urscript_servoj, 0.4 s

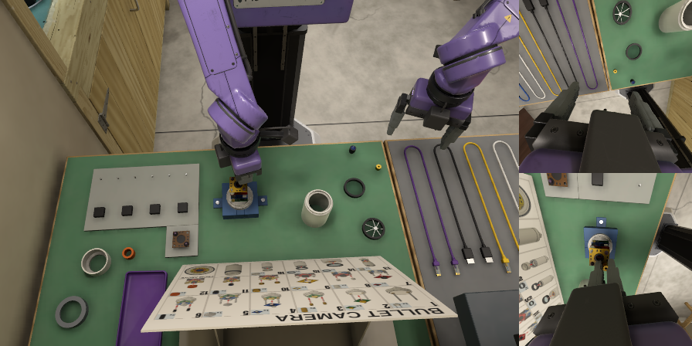R joints 145 -10 17 103 10 -47 110, 478 -97 113, 0 0 -100, -97 -24 0, 11. L joints 145 52 35 119 -42 -84 48, 440 252 174, 0 0 -100, -39 -92 0, 94. Torso joints 766. Base. Camera 833 -86 796, -46 3 -89, 6 100 0
servoj([2.5287, -0.1750, 0.3018, 1.8047, 0.1692, -0.8212, 1.9241]) # right
rq_move(226) # right
servoj([2.5243, 0.9119, 0.6070, 2.0685, -0.7308, -1.4611, 0.8392]) # left
rq_move(0) # left
set_torso([0.766])
set_base([0.000, 0.000, 0.0000])

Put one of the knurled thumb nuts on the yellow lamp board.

servoj([2.5528, -0.2460, 0.2579, 1.8099, 0.3002, -0.8163, 2.5381]) # right
rq_move(232) # right
set_base([0.000, 0.000, -0.0003])
